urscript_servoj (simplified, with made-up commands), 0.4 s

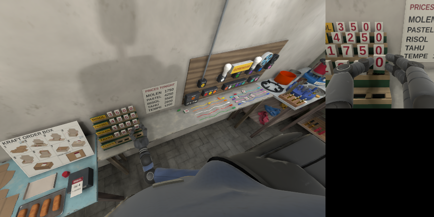R joints 1 20 -66 107 66 -5 98, 629 -1 120, 100 1 5, 2 -100 -6, 28, tips 0 -26 176, 15 24 178, -15 25 178. Torso joints 852. Base. Head -21 49. Camera 126 -32 885, 62 -23 -75, -36 -93 0
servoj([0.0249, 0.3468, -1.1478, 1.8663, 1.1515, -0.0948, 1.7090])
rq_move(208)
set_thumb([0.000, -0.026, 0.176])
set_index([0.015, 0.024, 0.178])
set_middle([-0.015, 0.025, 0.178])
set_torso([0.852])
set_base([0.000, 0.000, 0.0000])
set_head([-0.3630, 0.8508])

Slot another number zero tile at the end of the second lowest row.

servoj([0.0236, 0.3446, -1.1459, 1.8525, 1.1478, -0.0886, 1.7197])
rq_move(233)
set_thumb([0.000, -0.011, 0.171])
set_index([0.015, 0.013, 0.174])
set_middle([-0.015, 0.013, 0.174])
set_base([0.000, 0.000, 0.0002])
